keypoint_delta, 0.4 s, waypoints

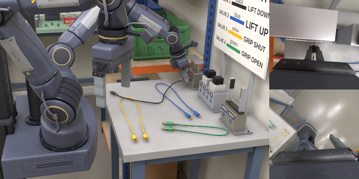R -43 333 728, 0 100 0, -41 0 -91, 110. L 244 616 1491, 33 94 7, 22 0 -98, 13. Base. Camera 663, 0 41 91, 100 -1 0

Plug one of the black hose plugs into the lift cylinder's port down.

R500500500500500500501501500 L514500503497500514503500490 B501499500
